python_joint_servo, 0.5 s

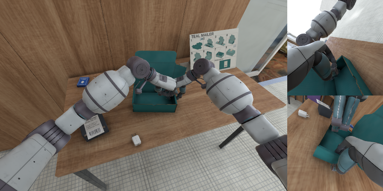R joints 63 33 -37 84 78 -80 -57, 741 -161 840, 1 1 -100, 9 100 1, 30, tips 21 32 153, 29 83 154, 6 84 154. L joints 65 22 -48 102 67 -67 -44, 680 -105 925, 26 -17 -95, 6 99 -16, 0, tips 24 -48 133, 28 -63 134, 9 -55 87. Torso joints 487. Base. Head 2 48. Camera 191 2 1450, 67 3 -74, 4 -100 0
right.servo_j([1.093, 0.577, -0.650, 1.468, 1.370, -1.401, -1.002])
right.gripper.move(0.030)
right.move_thumb(0.021, 0.032, 0.153)
right.move_index(0.029, 0.083, 0.154)
right.move_middle(0.006, 0.084, 0.154)
left.servo_j([1.138, 0.391, -0.839, 1.772, 1.171, -1.176, -0.763])
left.gripper.move(0.000)
left.move_thumb(0.024, -0.048, 0.133)
left.move_index(0.028, -0.063, 0.134)
left.move_middle(0.009, -0.055, 0.087)
torso.move(0.487)
base.move(0.000, 0.000, 0.000)
head.move(0.041, 0.831)

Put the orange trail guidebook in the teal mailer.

right.servo_j([1.118, 0.589, -0.640, 1.509, 1.382, -1.438, -0.955])
right.gripper.move(0.031)
right.move_middle(0.006, 0.084, 0.155)
left.servo_j([1.130, 0.469, -0.804, 1.814, 1.219, -1.206, -0.772])
left.move_thumb(0.024, -0.050, 0.132)
left.move_index(0.028, -0.064, 0.135)
left.move_middle(0.009, -0.055, 0.085)
base.move(0.000, 0.000, 0.001)
